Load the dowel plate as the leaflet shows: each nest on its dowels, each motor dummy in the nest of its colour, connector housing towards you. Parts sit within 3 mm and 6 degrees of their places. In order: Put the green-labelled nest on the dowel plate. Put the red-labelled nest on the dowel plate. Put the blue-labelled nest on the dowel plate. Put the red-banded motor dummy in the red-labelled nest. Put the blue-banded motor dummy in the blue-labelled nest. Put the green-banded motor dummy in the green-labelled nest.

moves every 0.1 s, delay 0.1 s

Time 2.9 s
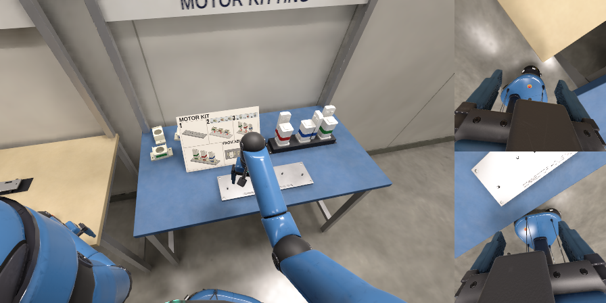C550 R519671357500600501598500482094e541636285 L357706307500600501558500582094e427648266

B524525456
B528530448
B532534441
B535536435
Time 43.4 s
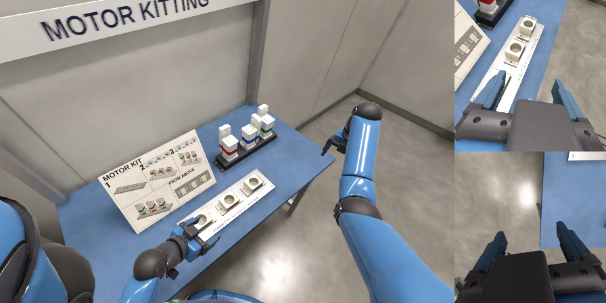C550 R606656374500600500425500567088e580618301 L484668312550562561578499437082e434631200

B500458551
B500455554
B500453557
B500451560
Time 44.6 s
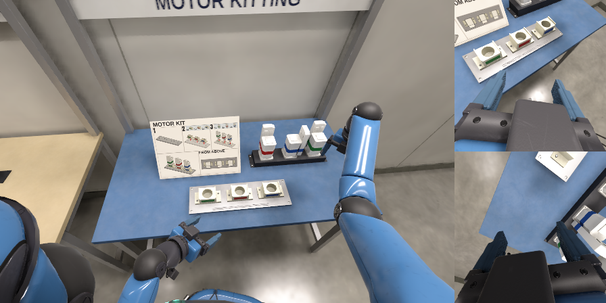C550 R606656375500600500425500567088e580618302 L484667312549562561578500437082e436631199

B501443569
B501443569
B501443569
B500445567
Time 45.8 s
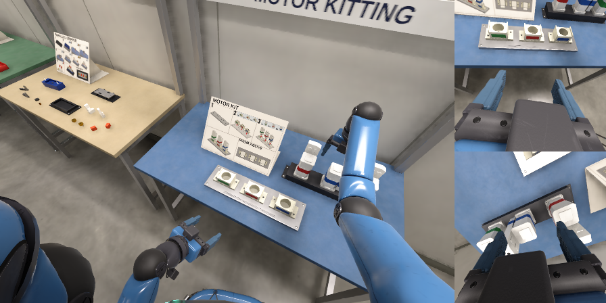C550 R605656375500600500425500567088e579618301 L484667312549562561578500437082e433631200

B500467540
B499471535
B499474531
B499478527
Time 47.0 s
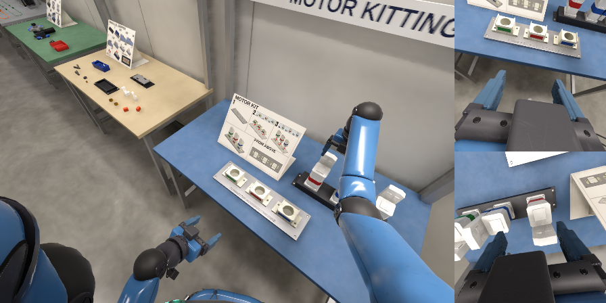C550 R606656374500600500425500567088e580618302 L484668312549562561578499437082e436631198

hold
hold
R499510502501500499500
R496522505502499498500
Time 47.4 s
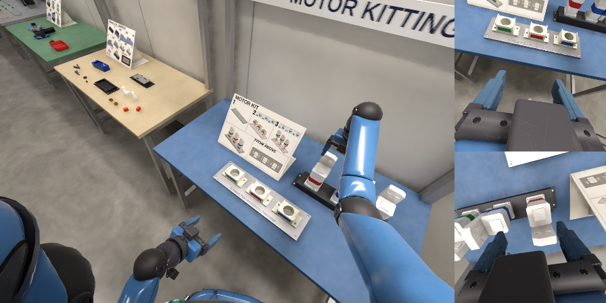C550 R605658375500600501425500567088e579618301 L484667312549562561578500437082e436631198

R493533509502499498500
R494539512503499498500
R496544510503499498500
R498546508502499498500
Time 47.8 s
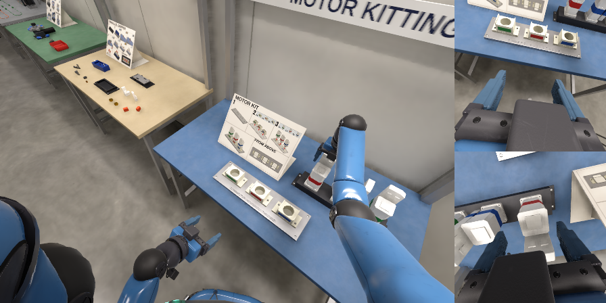C550 R603675379503600504424500565088e577620301 L484668312549562561578499437082e436631198

R500542505
R501534502501500499500
R501525501
R500518501501500500460
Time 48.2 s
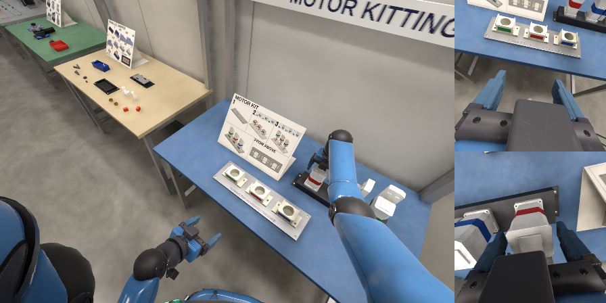C550 R603691381504600505424500565088e577618303 L484668312549562561578500437082e436631198

R500509500501500500460
R501502500501500500460
hold
R500500499500500500469
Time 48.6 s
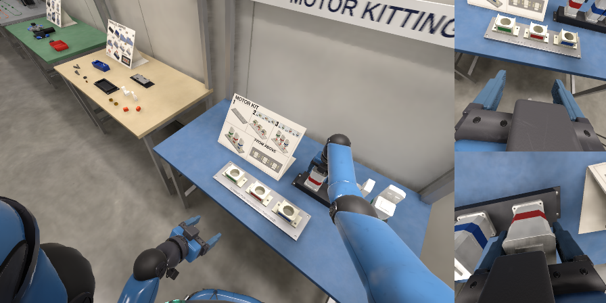C550 R603693381504600506424499565068e577617303 L484668312549562561578499437082e436631198

hold
R500498499
R500489499
R500477501
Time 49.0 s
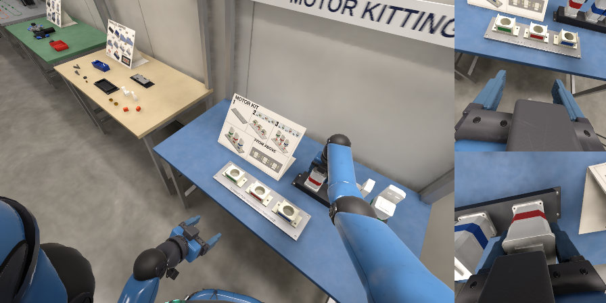C550 R603690380504600506424499565068e577619302 L484668312549562561578499437082e436631198

R500470501
R498468500500502500500
R491474498500510500500
R483482496500519500500
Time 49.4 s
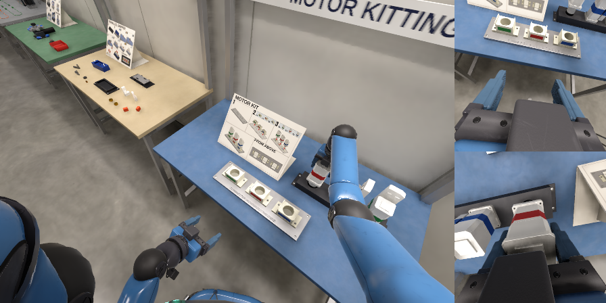C550 R600678380505600505431499573068e575621300 L484667312549562561578500437082e436631198

R476489494499526500500
R471491494499529500500
R471493494500530500500
R473494495500531500500
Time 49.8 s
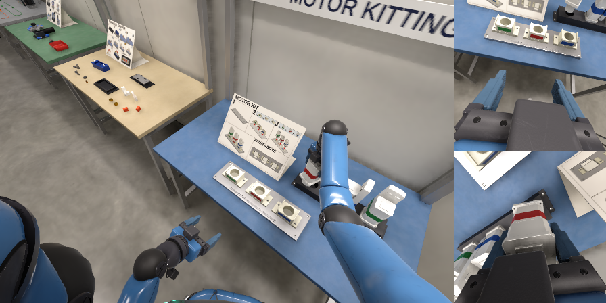C550 R590675378506600503464499593068e569625298 L484668312549562561578499437082e436631198

R474495495500531500500
R476495496500531500500
R477496496500531500500
R478497496500530500500
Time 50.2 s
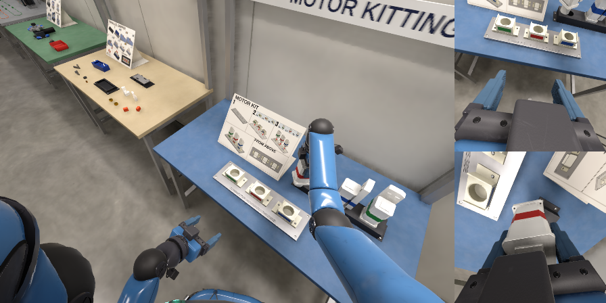C550 R579673376507600500512499599068e564626297 L484668312549562561578500437082e436631198

R479497497500530500500
R479497497499531500500
R480497497499531500500
R480497497500531500500
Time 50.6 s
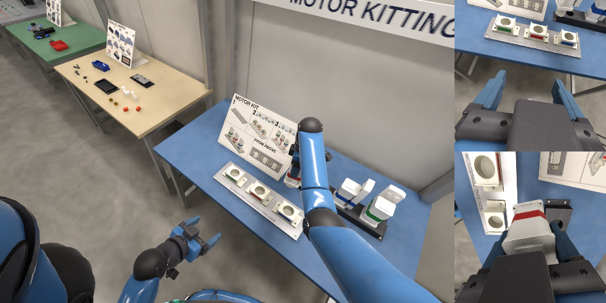C550 R570673374506600496556500583068e560626298 L484668312549562561578500437082e436631198

R481498496500531500500
R481498496500531500500
R481498497500531500500
R481498497500530500500
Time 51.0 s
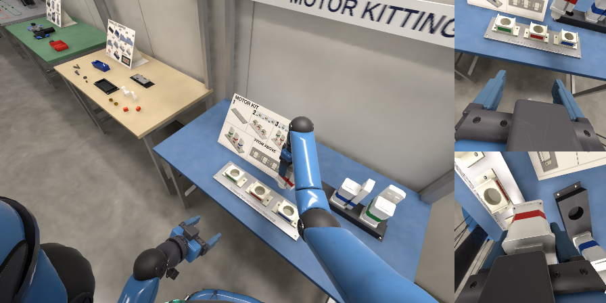C550 R560672373503600494591500542068e557627297 L484668312549562561578500437082e436631198

R481499497500530500500
R481499497500531501500
R481499497500531501500
R480500497500531500500
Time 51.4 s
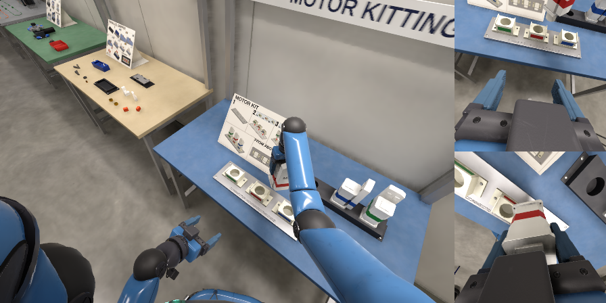C550 R552672372500600493600500501068e554627297 L484668312549562561578499437082e436631198

R479501496500531500500
R478501496500530500500
R479502497500529500500
R480504497500526500500
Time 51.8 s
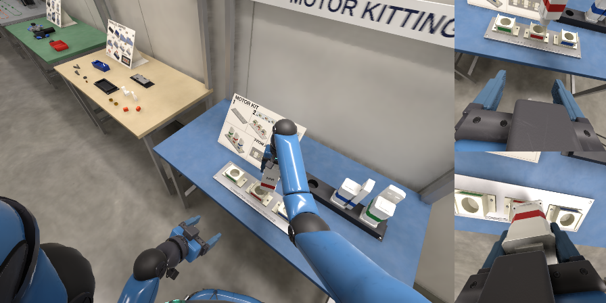C550 R543673370497600494590500456068e551629295 L484668312549562561578500437082e436631198

R485505498500521500500
R490506499500516501500
R495504499500509501500
hold
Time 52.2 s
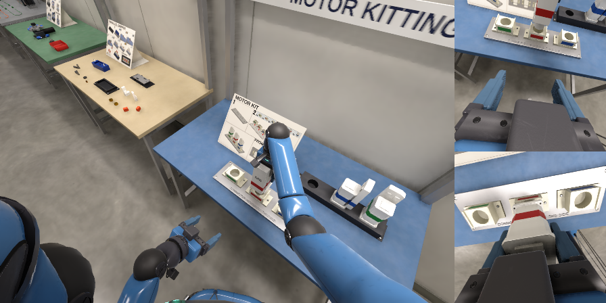C550 R538676369495600495576500435068e549630294 L484668312549562561578499437082e436631198

hold
hold
R499500498499500500500
R498501497499500499500
R498502498
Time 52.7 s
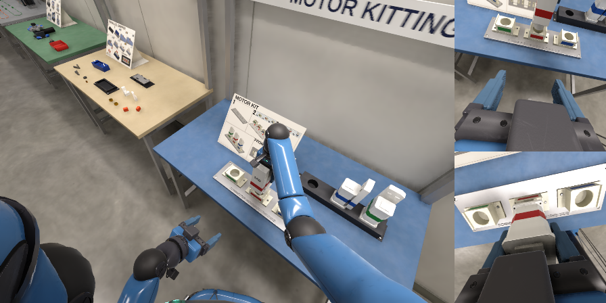C550 R538677369496600494576500435068e549630293 L484668312549562561578500437082e436631198

R499503499
R500503500
R500504500
R500504500
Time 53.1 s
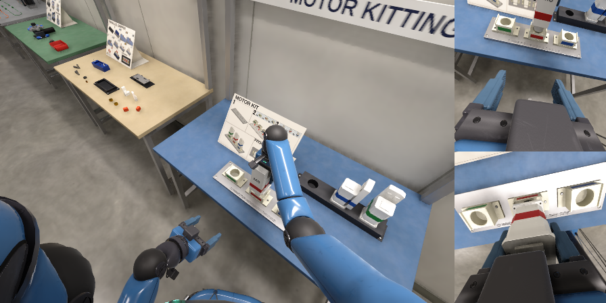C550 R537678369496600495576499435068e549630293 L484668312549562561578500437082e436631198

R500504499
R500504499
R500504500
R500503500
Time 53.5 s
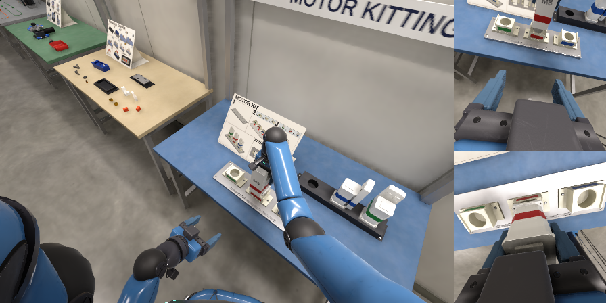C550 R537681369496600494576499435068e549630293 L484668312549562561578499437082e436631198

R500503500
R500504499
R500504499
R500504500
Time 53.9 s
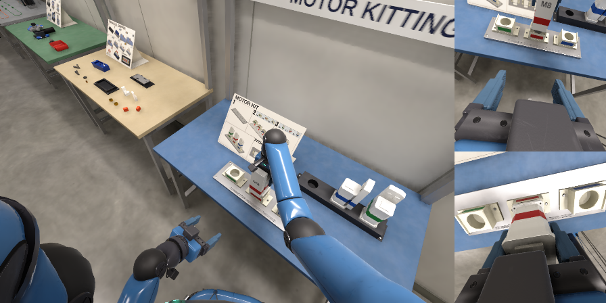C550 R537683369496600495576499435068e549631293 L484668312549562561578499437082e436631198

R500503500
R500503500
R500504500
R500504500
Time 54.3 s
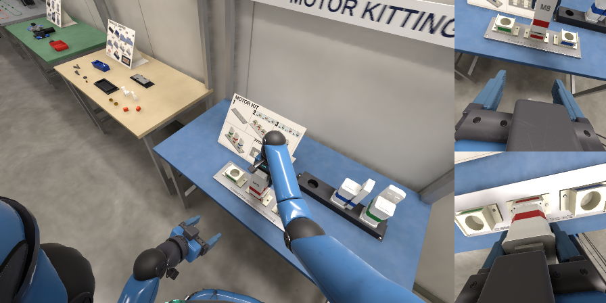C550 R537685369496600495576499435068e549631293 L484668312549562561578500437082e436631198

R500503499
R500503499
R500504500
hold
